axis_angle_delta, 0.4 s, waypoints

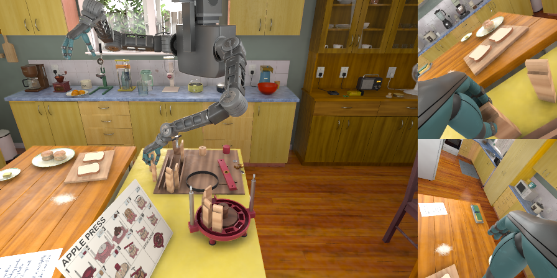R 602 -198 1525, 0 0 -100, 100 0 0, 96, tips 15 -12 123, 21 106 124, 4 106 125, -13 107 122. L 451 51 987, 0 0 -100, -67 74 0, 13, tips 15 -32 124, 24 -61 125, 6 -60 125, -10 -40 61. Base. Camera 1124 1054 1692, -67 -60 -44, -67 74 0

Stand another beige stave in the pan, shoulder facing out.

right position: 0.0 0.0 0.0
left position: -5.1 4.2 4.3; rotation: -0.07 0.04 1.00 11.9; gripper: 0.0; thumb: 0.1 -1.4 -0.5; index: -0.1 0.6 -0.2; middle: 0.0 0.8 -0.3; ring: 0.0 -0.1 -0.4
base: 0.0 0.0 0.0
